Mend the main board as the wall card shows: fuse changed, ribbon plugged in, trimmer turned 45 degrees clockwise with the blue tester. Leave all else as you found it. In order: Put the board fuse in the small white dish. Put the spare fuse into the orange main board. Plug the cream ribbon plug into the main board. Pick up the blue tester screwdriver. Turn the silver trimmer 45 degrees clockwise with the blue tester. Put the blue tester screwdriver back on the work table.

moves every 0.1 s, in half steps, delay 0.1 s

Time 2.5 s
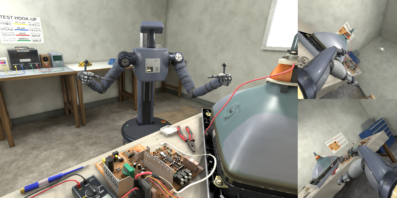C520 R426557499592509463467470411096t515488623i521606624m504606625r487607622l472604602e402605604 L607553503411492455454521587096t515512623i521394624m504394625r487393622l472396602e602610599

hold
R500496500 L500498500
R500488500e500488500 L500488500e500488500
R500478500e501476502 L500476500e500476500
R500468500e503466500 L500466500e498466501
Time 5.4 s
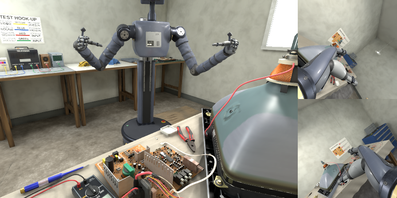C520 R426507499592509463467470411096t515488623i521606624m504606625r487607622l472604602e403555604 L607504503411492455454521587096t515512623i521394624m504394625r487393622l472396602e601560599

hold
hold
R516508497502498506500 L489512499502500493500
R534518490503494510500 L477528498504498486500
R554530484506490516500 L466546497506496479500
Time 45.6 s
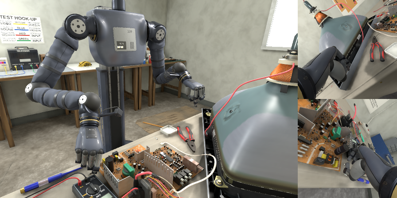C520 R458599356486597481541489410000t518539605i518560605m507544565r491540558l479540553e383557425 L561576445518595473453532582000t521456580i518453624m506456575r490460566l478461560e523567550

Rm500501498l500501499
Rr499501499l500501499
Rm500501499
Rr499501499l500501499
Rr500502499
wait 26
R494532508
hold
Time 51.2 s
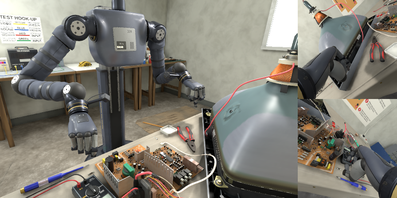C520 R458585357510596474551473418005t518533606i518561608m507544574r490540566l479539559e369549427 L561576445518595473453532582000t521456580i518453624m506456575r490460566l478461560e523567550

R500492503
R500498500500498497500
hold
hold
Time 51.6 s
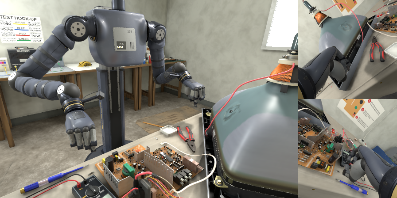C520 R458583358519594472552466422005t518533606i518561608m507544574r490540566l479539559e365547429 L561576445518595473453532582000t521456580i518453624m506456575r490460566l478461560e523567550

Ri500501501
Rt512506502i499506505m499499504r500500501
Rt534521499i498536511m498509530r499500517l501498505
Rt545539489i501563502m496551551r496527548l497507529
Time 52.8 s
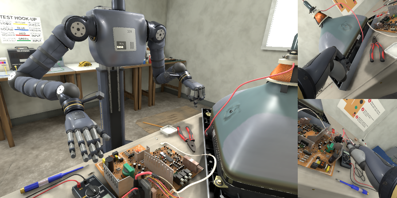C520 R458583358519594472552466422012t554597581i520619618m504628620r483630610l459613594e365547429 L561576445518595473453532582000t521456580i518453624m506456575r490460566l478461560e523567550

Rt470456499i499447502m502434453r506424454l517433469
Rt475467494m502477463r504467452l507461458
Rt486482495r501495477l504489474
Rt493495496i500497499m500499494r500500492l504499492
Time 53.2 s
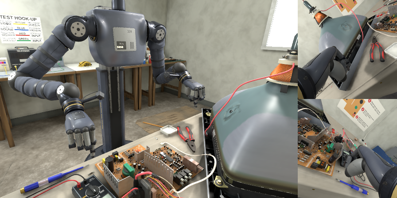C520 R458583358519594472552466422000t526548583i516554626m506544579r490540571l476539566e365547429 L561576445518595473453532582000t521456580i518453624m506456575r490460566l478461560e523567550

R500502500t498498498i500497499m500500496r500500497l502500496
R504516499t498498499i500496499r500500498
R509530498
R510538497l500500499
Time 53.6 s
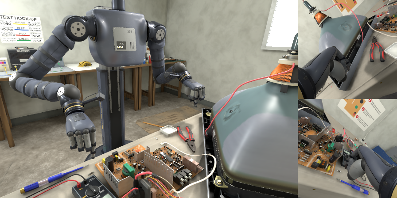C520 R458585358519594472552466422000t522545581i517550625m506544575r490540566l478539560e366548430 L561576445518595473453532582000t521456580i518453624m506456575r490460566l478461560e523567550

R507538496
R506534498i500499500
R503530500
R500526500
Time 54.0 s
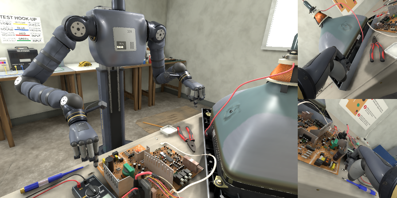C520 R460593357519594472552466422000t521544581i517548625m506544575r490540566l478539560e369552431 L561576445518595473453532582000t521456580i518453624m506456575r490460566l478461560e523567550

R500524500
R500514500
hold
hold
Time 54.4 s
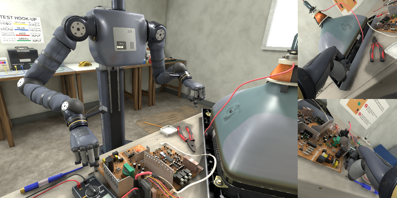C520 R460597357519594472552466422000t521544581i517547624m506544575r490540566l478539560e370553433 L561576445518595473453532582000t521456580i518453624m506456575r490460566l478461560e523567550

R500504500
R500508500
R498510501
R497508503
R494504499
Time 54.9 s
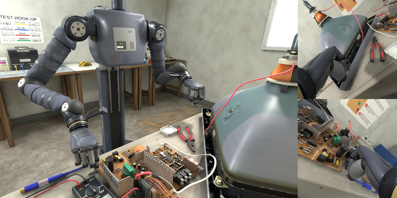C520 R460598357519594472552466422000t521544581i517547624m506544575r490540566l478539560e371554434 L561576445518595473453532582000t521456580i518453624m506456575r490460566l478461560e523567550

R492502499
R490500500
R490500500
R489500499
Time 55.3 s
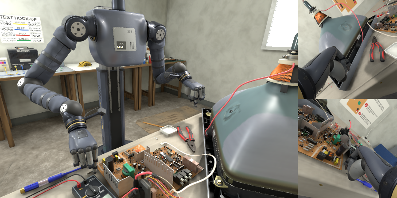C520 R458599357519594472552466422000t521544581i517547624m506544575r490540566l478539560e370553434 L561576445518595473453532582000t521456580i518453624m506456575r490460566l478461560e523567550

R489500499i500501500
R490500500
R490500500i500502501
R490500500
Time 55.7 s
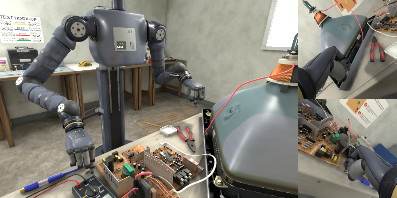C520 R456599357519594472552466422000t521544581i518546624m506544575r490540566l478539560e368552434 L561576445518595473453532582000t521456580i518453624m506456575r490460566l478461560e523567550

R489500499
R489500499
R490502500
Ri499502500
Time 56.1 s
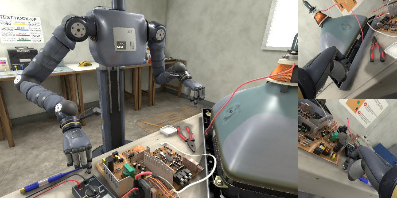C520 R454599357519594472552466422000t521544581i518548625m506544575r490540566l478539560e366551435 L561576445518595473453532582000t521456580i518453624m506456575r490460566l478461560e523567550

R497500500
hold
Ri499503501
hold
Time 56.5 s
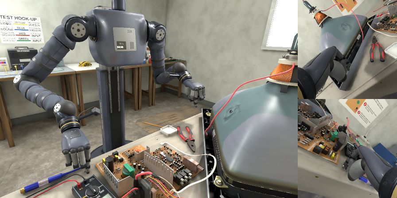C520 R453599357519594472552466422000t521544581i517547624m506544575r490540566l478539560e366550435 L561576445518595473453532582000t521456580i518453624m506456575r490460566l478461560e523567550

R501492502
R503480500500498500500
R503474497498490501500i500499500
R502476496500480503500i500498499
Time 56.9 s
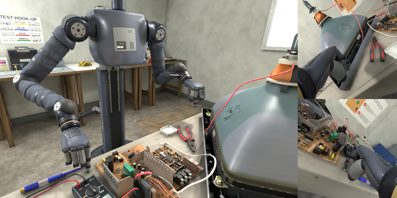C520 R453597357519594472553466422000t521544581i517550625m506544575r490540566l478539560e365549434 L561576445518595473453532582000t521456580i518453624m506456575r490460566l478461560e523567550

R499478496501474504500
R496478495501470507500i500499500
R495476494501468507500i500499500
R496476493501466507500
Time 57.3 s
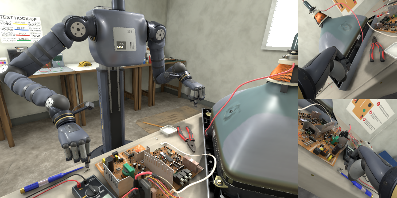C520 R453592356520595475567468433000t521544581i517548624m506544575r490540566l478539560e359537424 L561576445518595473453532582000t521456580i518453624m506456575r490460566l478461560e523567550

R498476494501466507500i500499500
R495476494501468507500
R495480497501474504500
R495484497501482504500i500501500
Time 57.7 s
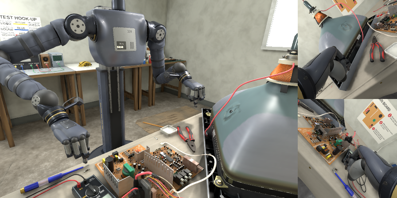C520 R453587355520596480583473451000t521544581i517547624m506544575r490540566l478539560e357519411 L561576445518595473453532582000t521456580i518453624m506456575r490460566l478461560e523567550

R497492497501490502500
R500496500
hold
Ri500502501
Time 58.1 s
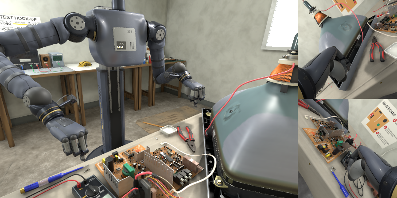C520 R452585355520596482587474458000t521544581i518546624m506544575r490540566l478539560e357512407 L561576445518595473453532582000t521456580i518453624m506456575r490460566l478461560e523567550

hold
R500500500
Ri499502501
Rt500501508i498510503
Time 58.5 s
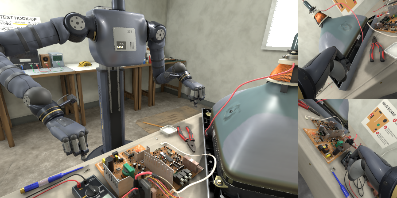C520 R452585355520596482587474458000t521544581i518547624m506544575r490540566l478539560e357512407 L561576445518595473453532582000t521456580i518453624m506456575r490460566l478461560e523567550

Rt498490531i497529504
Rt494465543i496548502
Rt494446533i499547498l501500500
Rt496453514i500531496
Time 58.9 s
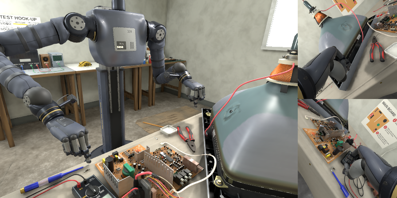C520 R452585355520596482587474458021t517527618i514580629m506544575r490540566l478539560e357512407 L561576445518595473453532582000t521456580i518453624m506456575r490460566l478461560e523567550

Rt499476500
Rt500491498i500507498
Rt500496499
hold
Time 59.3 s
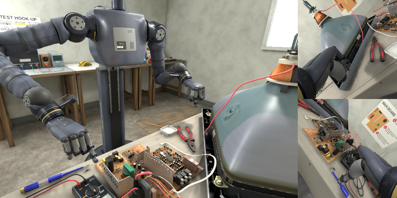C520 R452585355520596482587474458068t515490624i515602625m506544575r490540566l479539560e357512407 L561576445518595473453532582000t521456580i518453624m506456575r490460566l478461560e523567550

Rt500507501i500495501
R498502501501502502500t500511501i500488501
R497504503503508503500t500514501i500488501
R497504503504510505500t500511497i500488494
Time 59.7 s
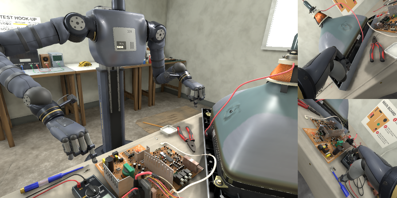C520 R452585355519597483587475457058t515497624i515595626m506544575r490540566l479539560e357512407 L561576445518595473453532582000t521456580i518453624m506456575r490460566l478461560e523567550

R496504501503510503500t500511491i500488487
R496504501503510503500t500513483i501488483
R494504502503510503500t501510485i502490487
R494504502504510505500t501511490i502490494
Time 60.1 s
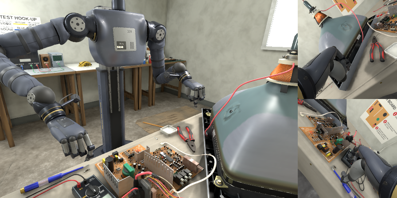C520 R450587355516597484584478450033t516513613i515579611m506544575r490540566l479539560e357515409 L561576445518595473453532582000t521456580i518453624m506456575r490460566l478461560e523567550

R494504502504512505500t501510496i501490499
R497504503503512503500t501510499i501488500
R496504501503510503500t501509499i501493500
R494502499501510504500t501506500i501495500e502502499
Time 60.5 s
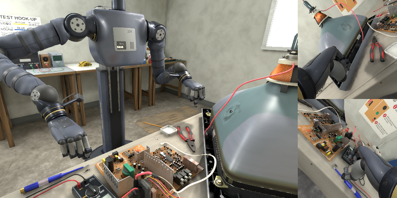C520 R449587356512598485580482443016t517525606i517566608m506544575r490540566l479539560e357517410 L561576445518595473453532582000t521456580i518453624m506456575r490460566l478461560e523567550

R496504501501510504500t500504500i500497500
R497504503503510503500t500498500i500499499
R495504504503510503500t500498499i501495498m500500498r500500498l500501499
R494504502504510505500t500502500i500499500m500500499r500500501l500501500
